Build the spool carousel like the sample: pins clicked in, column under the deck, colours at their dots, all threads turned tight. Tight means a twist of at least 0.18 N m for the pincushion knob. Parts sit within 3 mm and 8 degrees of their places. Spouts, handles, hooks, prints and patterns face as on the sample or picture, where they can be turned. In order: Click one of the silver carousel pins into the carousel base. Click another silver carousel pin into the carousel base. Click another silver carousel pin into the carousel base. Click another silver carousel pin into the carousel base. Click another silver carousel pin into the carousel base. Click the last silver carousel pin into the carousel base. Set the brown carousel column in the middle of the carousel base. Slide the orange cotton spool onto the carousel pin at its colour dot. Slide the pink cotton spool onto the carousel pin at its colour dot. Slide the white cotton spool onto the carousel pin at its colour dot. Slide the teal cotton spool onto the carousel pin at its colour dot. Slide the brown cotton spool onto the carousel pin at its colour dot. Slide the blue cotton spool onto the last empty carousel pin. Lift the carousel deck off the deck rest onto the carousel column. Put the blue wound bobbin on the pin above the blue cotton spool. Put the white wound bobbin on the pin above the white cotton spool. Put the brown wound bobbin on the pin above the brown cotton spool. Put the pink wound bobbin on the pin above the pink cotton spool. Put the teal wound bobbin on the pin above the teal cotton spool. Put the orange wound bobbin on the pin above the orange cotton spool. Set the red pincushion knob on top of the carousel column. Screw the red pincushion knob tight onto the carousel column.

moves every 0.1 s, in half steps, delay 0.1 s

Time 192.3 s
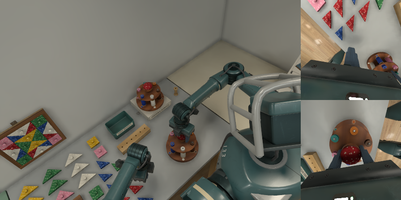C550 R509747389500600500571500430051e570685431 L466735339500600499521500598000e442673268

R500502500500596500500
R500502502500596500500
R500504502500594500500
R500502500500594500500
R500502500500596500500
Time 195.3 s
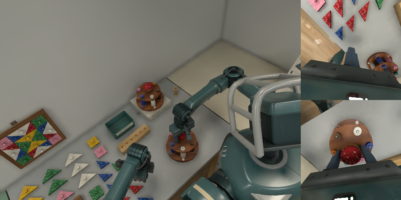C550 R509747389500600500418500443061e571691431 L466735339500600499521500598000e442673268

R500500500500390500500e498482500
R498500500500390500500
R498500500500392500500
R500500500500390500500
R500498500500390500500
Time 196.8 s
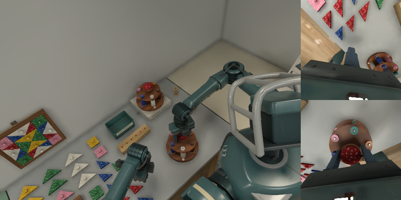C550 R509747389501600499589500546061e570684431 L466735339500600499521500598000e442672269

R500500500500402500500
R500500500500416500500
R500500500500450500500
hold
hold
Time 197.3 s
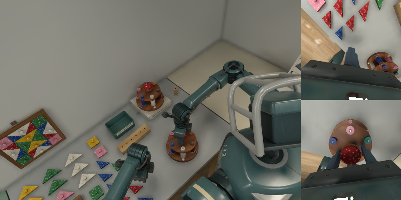C550 R509747389501600500531500595061e570683431 L466735339500600499521500598000e442672269

R500500500500500500485
hold
hold
hold
hold
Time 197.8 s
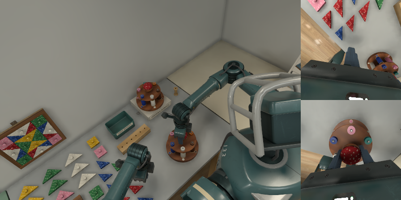C550 R509747389501600500529500596051e570683431 L466735339500600499521500598000e442672269

hold
R500500500500518500493
R500502500500550500504
R500504500500576500500
R500504500500590500500
R500504500500594500500
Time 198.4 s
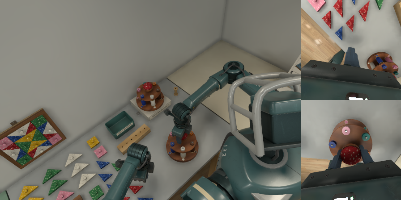C550 R509747389500600499558500582051e570684431 L466735339500600500521500598000e442672269

R500504500500596500500
R500504500500596500500
R500502500500596500500
R500502500500594500500
R500504500500596500500
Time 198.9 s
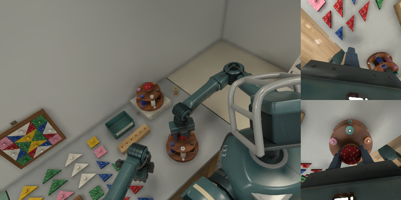C550 R509747389500600499600500509051e570685431 L466735339500600499521500598000e442672269

R500504500500596500500
R500502500500596500500
R500502500500596500500
R500504500500596500500
R500504500500596500500
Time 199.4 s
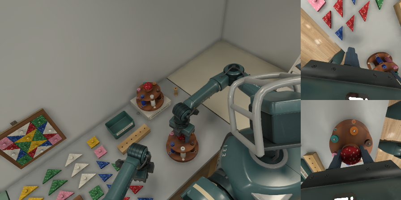C550 R509747389500600499571500429051e571688431 L466735339500600499521500598000e442672269

R500504500500596500500
R500502500500594500500
R500502500500596500500
R500502500500596500500
R500504500500594500500
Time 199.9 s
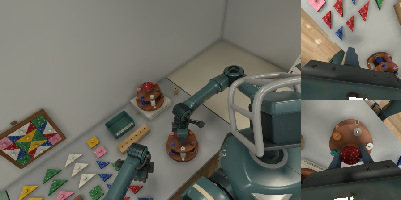C550 R509747389499600500491500400051e571690431 L466735339500600499521500598000e442672269

R500502500500594500500
R500502500500596500500
R500504500500596500500
R500502500500596500500
R500502500500594500500
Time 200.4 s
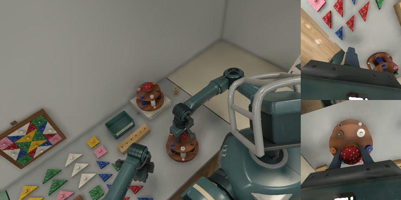C550 R509747389499600500418500443051e571693431 L466735339500600499521500598000e442672269

R502504500500596500500
R502502500500596500500
R502502500500594500500
R502504500500588500500
R500502500500574500500
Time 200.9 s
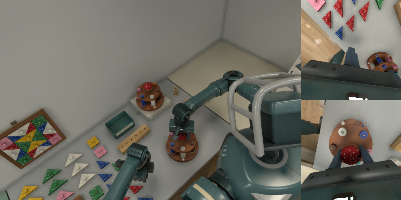C550 R509747389500600501404500526051e571697430 L466735339500600499521500598000e442672269

R500502500500542500500
hold
R502502500500502500500
hold
hold
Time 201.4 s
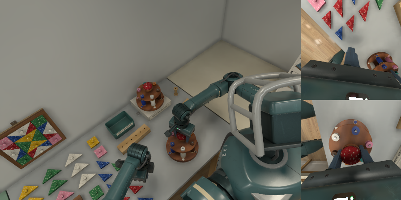C550 R509747389500600500418500558051e571698429 L466735339500600499521500598000e442672269

R500502500500498500510
R500500500500494500500
R500500500500466500500
R500498500500434500500
R500500500500410500500
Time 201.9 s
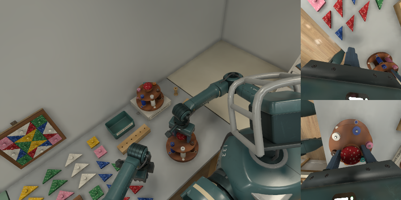C550 R509747389500600500413500550061e571698430 L466735339500600499521501598000e442672269

R500500500500396500500
R500500500500390500500
R500498500500390500500
R500500500500390500500
R500500500500390500500
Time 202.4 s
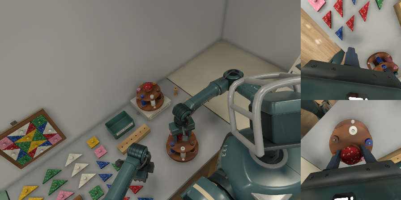C550 R509747389500600501408500461061e571694430 L466735339500600499521500598000e442672269

R498500500500390500500
R500500500500392500500
R500500500500392500500
R500500500500390500500
R500500500500390500500
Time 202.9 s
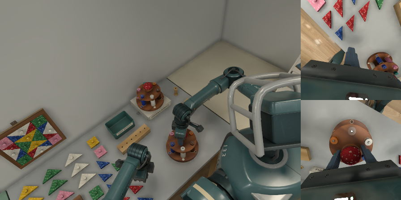C550 R509747389499600500483500401061e571691431 L466735339500600499521500598000e442672269

R500500500500390500500
R500500500500390500500
R500500500500390498500
R500500502500390498500
R500500500500390500500
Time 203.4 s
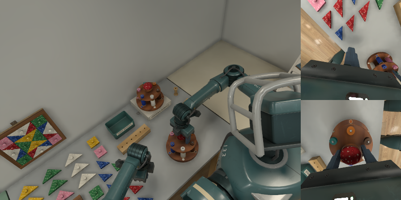C550 R509747389500600500574500433061e571689431 L466735339500600499521501598000e442672269

R500500500500390500500
R500500500500390500500
R500500500500390500500
R500500500500390500500
R500500500500390500500
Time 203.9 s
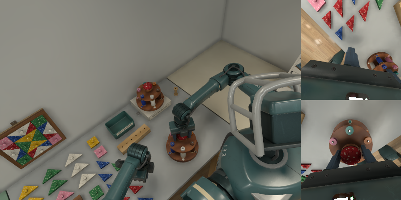C550 R509747389500600500596500527061e571686431 L466735339500600499521500598000e442672269

R500500500500392500500
R500500500500402500500
R500500500500418498500
R500500500500450498500
R500500500500482500500
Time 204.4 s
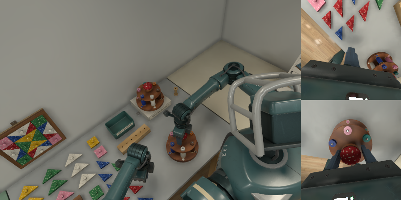C550 R509747389500600500538500593061e570685431 L466735339500600499521500598000e442672269

hold
R500500500500500500485
hold
hold
hold
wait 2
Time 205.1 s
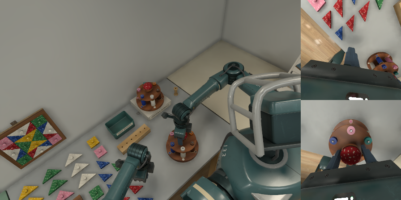C550 R509747389501600500530500595061e570685431 L466735339500600499521500598000e442672269

hold
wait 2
R500500500500502500493
R500500500500502500504
hold
hold
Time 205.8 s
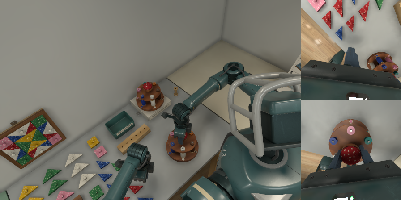C550 R509747389500600500531500595051e570685431 L466735339500600499521500598000e442672269

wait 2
R500502500500518500500
R500504500500550500500
R500506500500576500500
R500508500500590500500
R500508500500594500500
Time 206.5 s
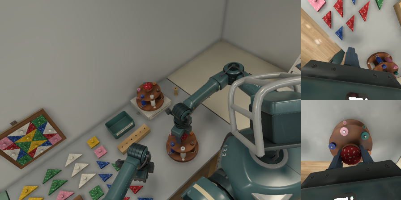C550 R509747389500600499565500576051e570685431 L466735339500600500521500598000e442672269

R500508500500598500500
R500506500500598500500
R500506500500598500500
R500506500500596500500
R500508500500596500500
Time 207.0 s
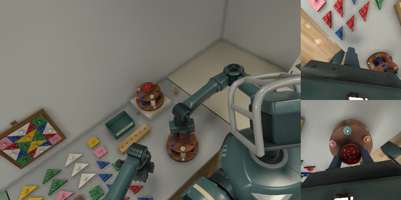C550 R509747389500600499600500499051e571687431 L466735339500600499521500598000e442672269

R500506500500598500500
R500506500500598500500
R500506500500596500500
R500506500500592500500
R500506500500572500500
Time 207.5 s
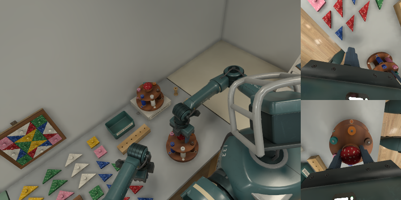C550 R509747389500600500563500422051e571690431 L466735339500600500521500598000e442672269

R500508500500548500500
R500508500500536500500
R500506500500532500500
R500506500500532500500
R500508500500532500500
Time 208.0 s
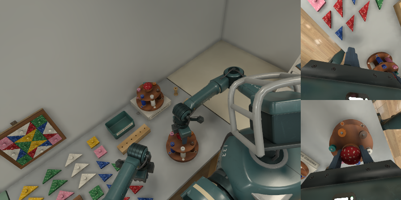C550 R509747389499600500527500404051e571692431 L466735339500600500521500598000e442672269

R500508500500538500500
R500506500500562500500
R500506500500584500500
R500506500500590500500
R500508500500586500500
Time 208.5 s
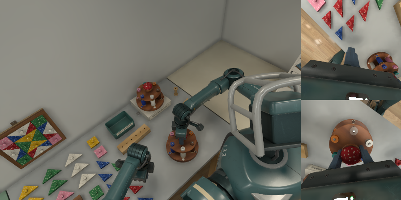C550 R509747389499600500474500404051e571693431 L466735339500600499521500598000e442672269

R500508500500570500500
R500506500500550500500
R500506500500538500500
R500508500500536500500
R500508500500536500500
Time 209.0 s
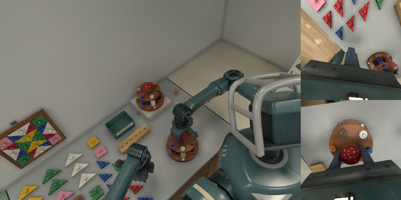C550 R509747389499600500429500429051e572696430 L466735339500600500521500598000e442672269

R500508500500536500500
R500506500500530500500
R502506500500520500500
R500500500500498500500
hold
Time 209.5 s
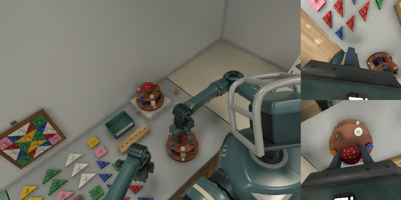C550 R509747389499600501415500448051e572697430 L466735339500600499521500598000e442672269

hold
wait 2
R500500500500500500500
R500504500500508500500
R500506500500520500500
R500508500500520500500
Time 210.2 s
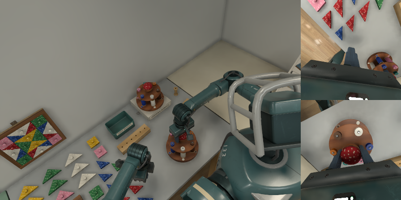C550 R509747389499600501415500448051e572697430 L466735339500600500521500598000e442672269

hold
hold
R500500500500500500500
hold
hold
hold
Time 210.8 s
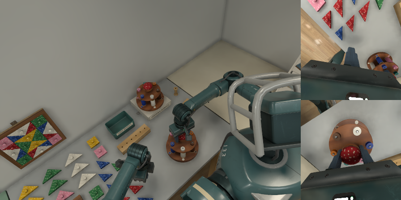C550 R509747389499600501412500453051e572697430 L466735339500600499521501598000e442672269

R500500500500500500513
hold
hold
hold
hold
R500488500500502500500
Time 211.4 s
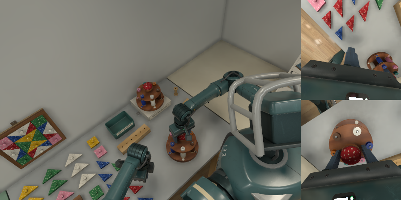C550 R509747389499600501412500453064e572697430 L466735339500600499521500598000e442672269

R500470500500504500500
R500440500
R500412502
R518402512e510430516
R542410526e540426527
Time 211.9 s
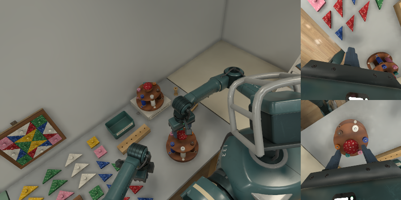C550 R509733390499600501411500454064e571691431 L466735339500600499521500598000e442672269

R565432545e570436534
R582458555e597452533
R592480561498500499500
R594496563
R592502563
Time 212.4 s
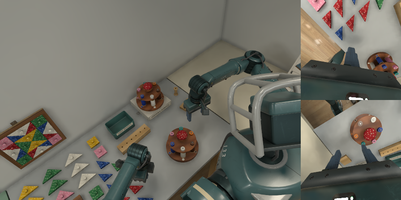C550 R529720402499600500411499454064e591677438 L466735339500600499521500598000e442673268

R592508561
R577514551
R552518534
R528516520
hold
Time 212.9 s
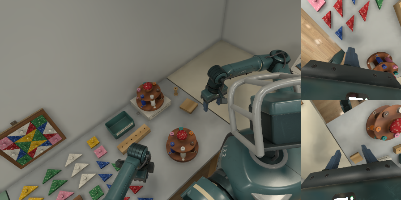C550 R548723415499600500411499454064e618680439 L466735339500600500521500598000e442673268

R502502501
hold
L500500500500500500540
L500500500500500500540
L500500500500500500540
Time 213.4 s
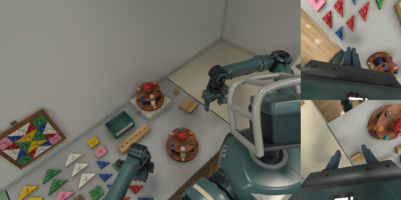C550 R549723415500600500411500454064e619680438 L466735339500600499521500598008e442673269

L500500500500500500540
L500500500500500500539
hold
hold
hold
